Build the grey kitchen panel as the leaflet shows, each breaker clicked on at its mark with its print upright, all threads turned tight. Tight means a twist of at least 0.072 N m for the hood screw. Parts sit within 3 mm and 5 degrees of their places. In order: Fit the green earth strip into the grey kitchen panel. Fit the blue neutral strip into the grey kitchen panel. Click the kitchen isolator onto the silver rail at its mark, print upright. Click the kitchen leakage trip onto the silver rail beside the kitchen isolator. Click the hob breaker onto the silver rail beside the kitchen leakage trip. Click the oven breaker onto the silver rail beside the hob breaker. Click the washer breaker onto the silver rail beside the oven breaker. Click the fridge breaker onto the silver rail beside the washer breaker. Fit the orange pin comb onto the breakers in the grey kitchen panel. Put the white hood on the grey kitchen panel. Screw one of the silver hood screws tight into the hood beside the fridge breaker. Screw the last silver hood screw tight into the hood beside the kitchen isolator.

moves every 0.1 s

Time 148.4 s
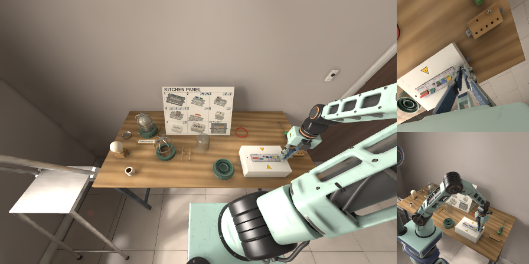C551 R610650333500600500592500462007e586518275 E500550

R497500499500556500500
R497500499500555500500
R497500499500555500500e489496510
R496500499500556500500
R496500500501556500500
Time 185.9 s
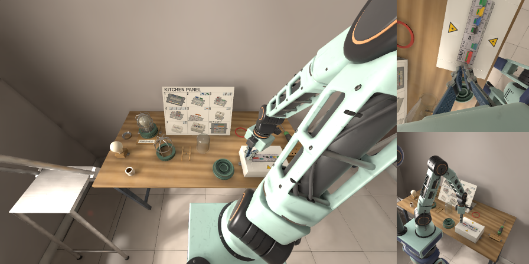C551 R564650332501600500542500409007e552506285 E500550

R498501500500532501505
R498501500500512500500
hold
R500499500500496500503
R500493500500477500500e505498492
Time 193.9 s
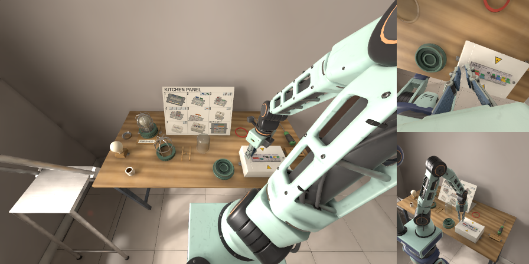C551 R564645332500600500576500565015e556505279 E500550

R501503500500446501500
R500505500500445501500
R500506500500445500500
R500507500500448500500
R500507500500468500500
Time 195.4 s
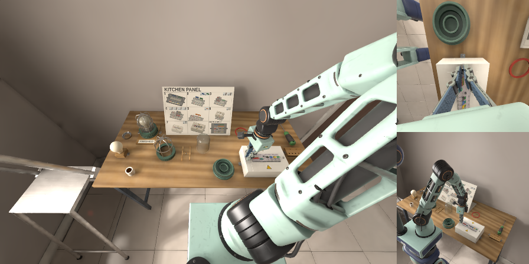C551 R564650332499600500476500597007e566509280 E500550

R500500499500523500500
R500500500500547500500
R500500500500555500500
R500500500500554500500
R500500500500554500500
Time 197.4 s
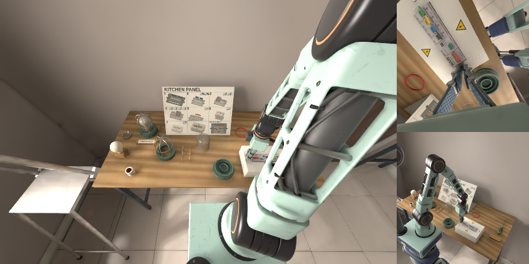C551 R565650332500600500467500406007e545506288 E500550

hold
hold
hold
R500500501500495500503
R500495501500476500500
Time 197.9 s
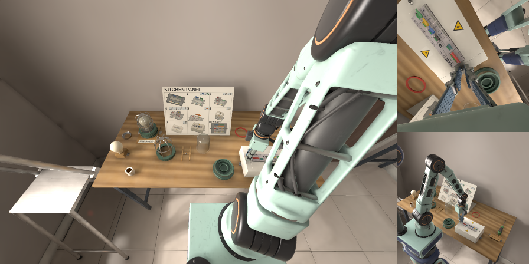C551 R564650332500600500467500405013e545506288 E500550

R500489501500456500500
R500488500499447500500
R500491500499445500500
R500496500500445500500
R501499500500445500500
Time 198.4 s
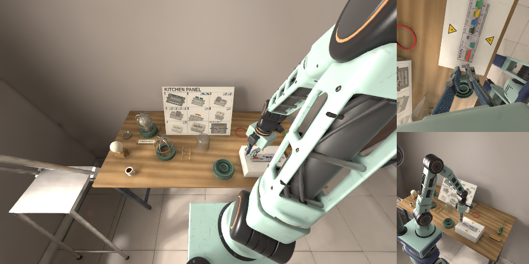C551 R564645332500600500557500418016e547505282 E500550

R501500500499445500500
R500500500499445500500
R500500500500445501500
R500500500500445501500e510501496
R500500500500446500500
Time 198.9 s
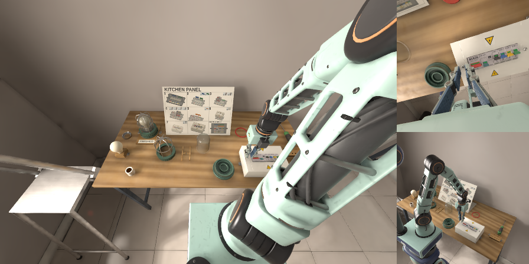C551 R564645332499600500600501508015e550505281 E500550

R500500500500445500500
R500500500499445500500
R500501500499445500500
R500503500500445500500
R500505499500446500500
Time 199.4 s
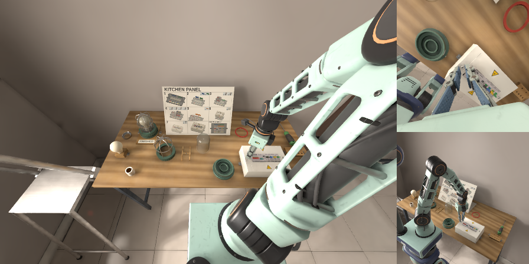C551 R564646332500600500544500590015e555505280 E500550

R500506500500445500500
R500507500500449500500e517504501
R501507500500468500500e514504503
R501507500e508504505
R500505501
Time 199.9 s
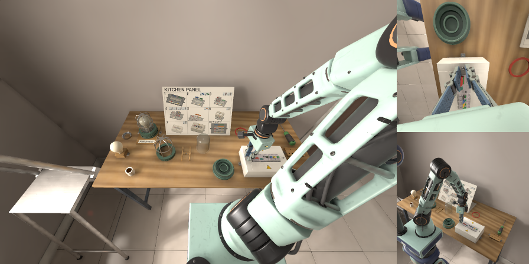C551 R564650332500600500476500597015e561508282 E500550

R499503500500500500485
hold
hold
hold
hold
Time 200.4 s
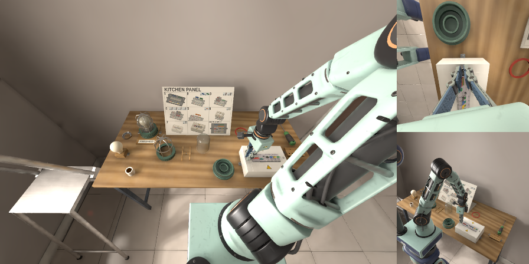C551 R564650332500600500476500597008e561508282 E500550

hold
hold
hold
R501500500500523500500
R501500499500546500500
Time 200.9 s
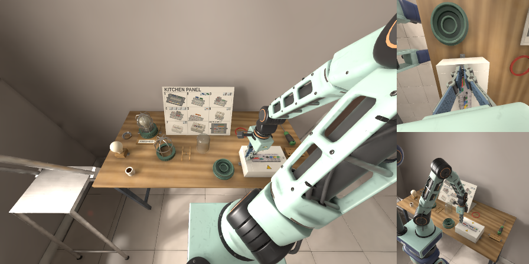C551 R564650332500600500489500599007e561508282 E500550

R500500499500554500500
R500500499500556500500
R500500499500556500500
R500500499500556500500
R500500499500555500500
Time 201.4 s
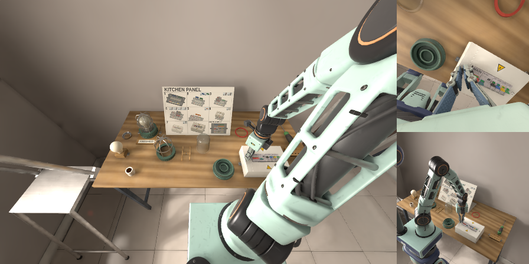C551 R564650332499600500580500560007e555507285 E500550

R500500499500554500500
R500500499500555500500
R500500499500555500500
R500500499500556500500
R499500499500555500500
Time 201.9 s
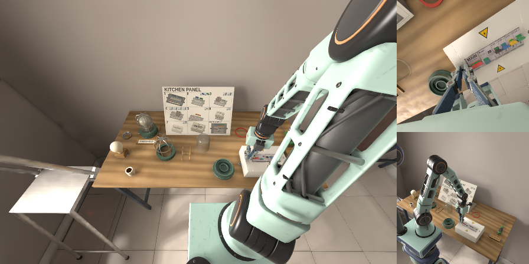C551 R565650332500600500593501462007e549507286 E500550

R499500499500555500500
R499500499500556500500
R499500499500556500500
R499500499500555500500
R499501499500555500500
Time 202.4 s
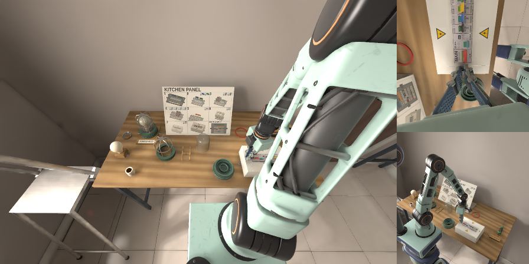C551 R565650332500600500515500401008e544507288 E500550

R499501499500552500510
R499501499500532500505
hold
hold
R499500500500496500503
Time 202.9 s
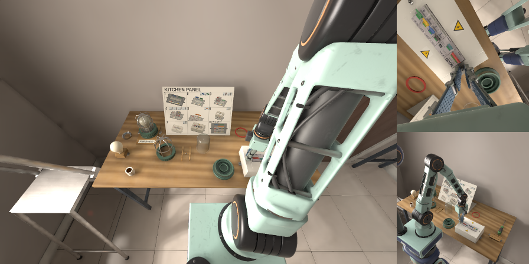C551 R565650332500600500466500406013e542507289 E500550

R499495500500477500500
R500489501499456500500
R501488500499447500500
R501491500500445500500
R500495500500445500500
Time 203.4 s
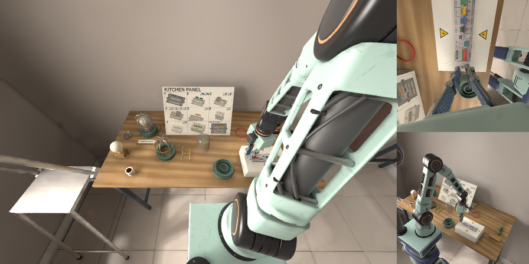C551 R565646332500600500539500408016e544505284 E500550

R500499500500444500500
R500500501499446501500
R501500500499446500500
R501500500500445500500
R500500500500445500500
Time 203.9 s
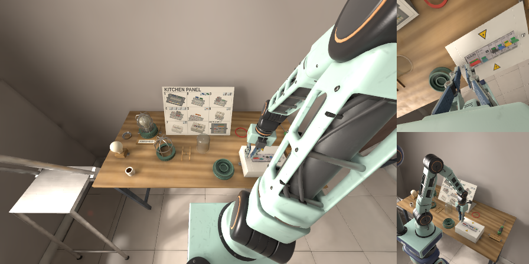C551 R565646332500600500599500486016e547505283 E500550

R500500500500444500500
R500500500500445500500
R500500500499445500500e510501497
R500501500499445500500
R500503500500445500500
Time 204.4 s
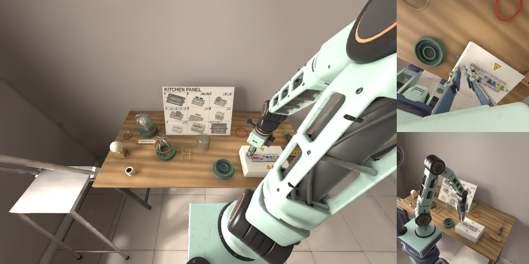C551 R565646332500600500562500579016e551505281 E500550

R500505500500445501500
R500506500499445500500
R501507501500449500500
R500508500500469500500
R500507499500489500500
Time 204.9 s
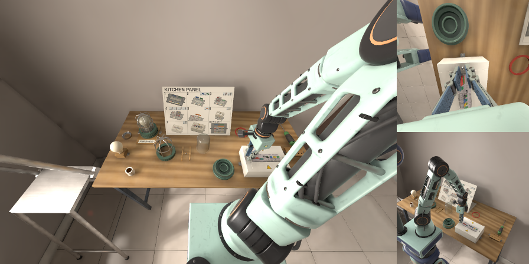C551 R565649332500600500478500597016e556507283 E500550

R499505500
R499503500500500500485
R500501500
hold
hold
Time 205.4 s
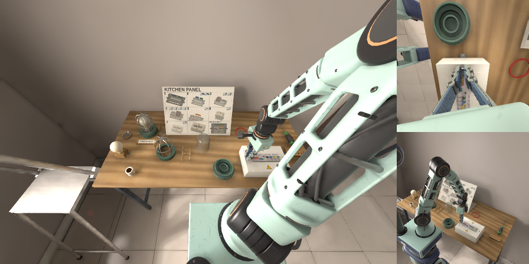C551 R564650332500600500475500597008e557507284 E500550

hold
hold
hold
hold
R500501499500524500500
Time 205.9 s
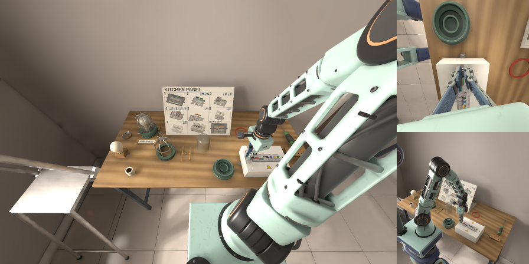C551 R564650332500600500475500597007e557507284 E500550

R501501499500547500500
R500501499500555500500
R500501499500555500500
R500501499500555500500
R500501499500555500500
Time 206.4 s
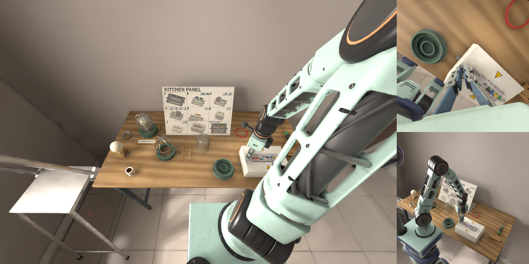C551 R565650332500600500565500576007e552507286 E500550

R500501499500556500500
R500501499500555500500
R500501499500555500500
R500501499500556500500
R499501499500556500500
